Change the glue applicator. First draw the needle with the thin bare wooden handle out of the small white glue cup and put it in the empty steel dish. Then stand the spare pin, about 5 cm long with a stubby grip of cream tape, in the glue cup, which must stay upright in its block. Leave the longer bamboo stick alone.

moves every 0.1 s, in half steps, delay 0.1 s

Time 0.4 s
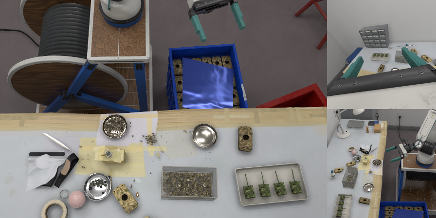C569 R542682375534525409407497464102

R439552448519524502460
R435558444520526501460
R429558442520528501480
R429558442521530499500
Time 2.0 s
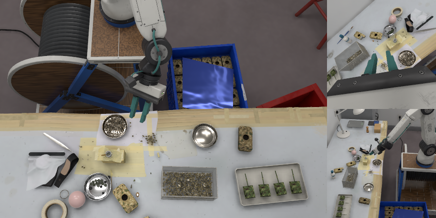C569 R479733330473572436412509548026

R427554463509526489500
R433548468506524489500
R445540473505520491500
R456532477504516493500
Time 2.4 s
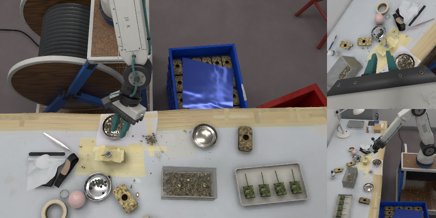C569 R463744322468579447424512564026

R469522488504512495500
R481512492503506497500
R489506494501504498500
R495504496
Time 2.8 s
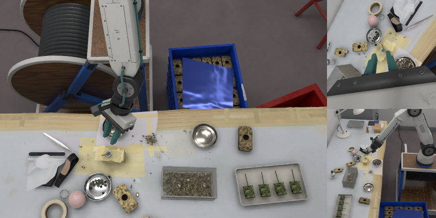C569 R457749319467581452430513570026

hold
hold
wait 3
R494512495
R489528486
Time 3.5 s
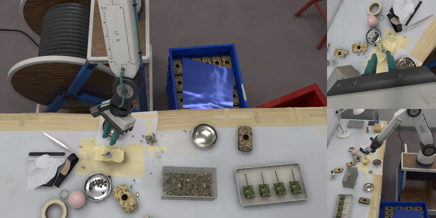C569 R457749319467581452430513570026

R482540478
R481546476
R482544478
R485536480
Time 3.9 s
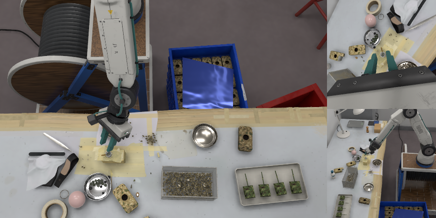C569 R453757315467581452430513570026

R487530484498500499500
R490524484
R493518489
R495510493
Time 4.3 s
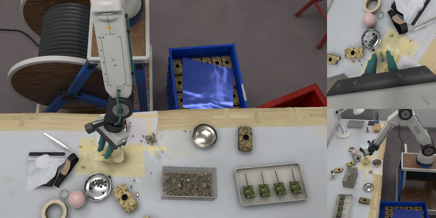C569 R451765311467581452430514570026

R497506497
hold
hold
hold
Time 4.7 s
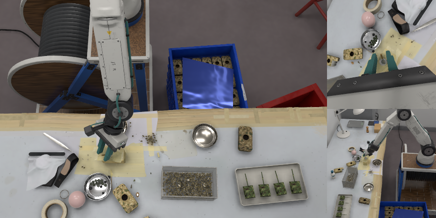C569 R450766310467581452430514570026

hold
R500500500500500500474
hold
hold
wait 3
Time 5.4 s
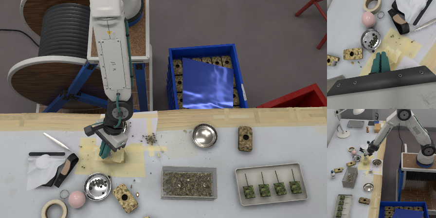C569 R450766310467581452430514570003

R497490497
R493472496
R494458495
R499452494500500497500
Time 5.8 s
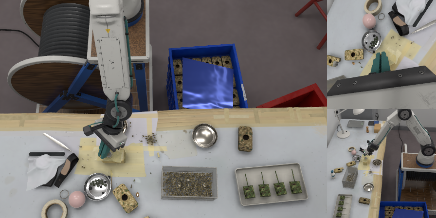C569 R449763309467581451430514570003

R524464502499496492500
R561492511497492485500
R590514516496490479500
R604522521499488473500
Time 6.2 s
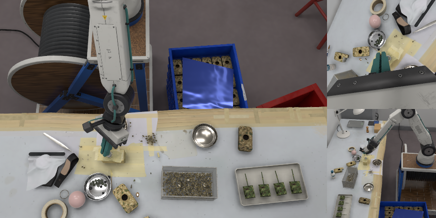C569 R455757310474582450429519568003

R609522524500488472500
R611524526503488471500
R611524526506490471500
R609524524508490471500
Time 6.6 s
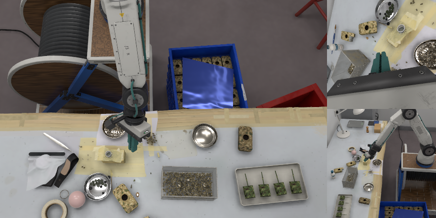C569 R479762315495586448429533562003

R602522524507490472500
R590518522509490476500
R583516521509490479500
R588518522512492479500
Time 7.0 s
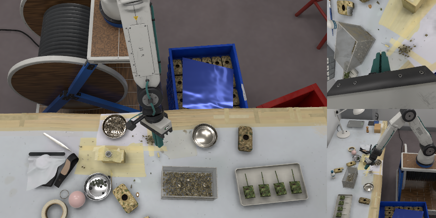C569 R501766320515587453432544559003

R599520527516492477500
R601520528519490477500
R595518526518490478500
R580516522515492484500
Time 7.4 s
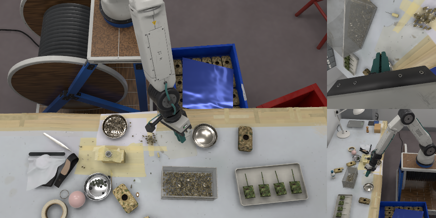C569 R522770326532588465436548560003

R566512517513494487500
R545508511508496491500
R528504507505496494500
R515502504
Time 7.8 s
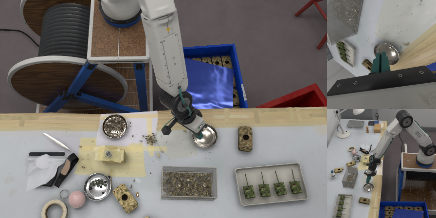C569 R537773330542587475438548562003

R507502501501500498500
hold
R500500500
hold
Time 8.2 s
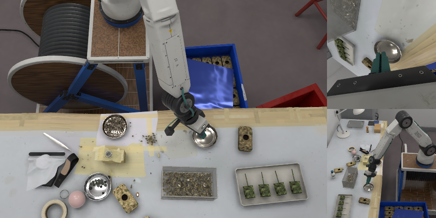C569 R539774330544587476438548562003

hold
R500514500
R500528500
R500532500
R500528500
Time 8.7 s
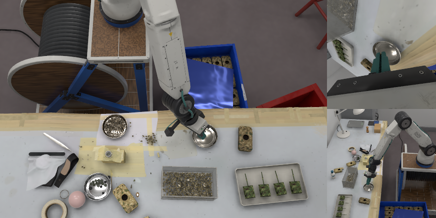C569 R539777330544587477438548562003

R500520500
R500512500
hold
hold
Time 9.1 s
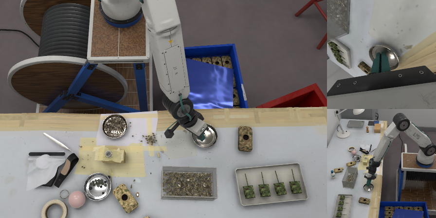C569 R539782330544587476438548562003

hold
R500500500500500500511
hold
hold
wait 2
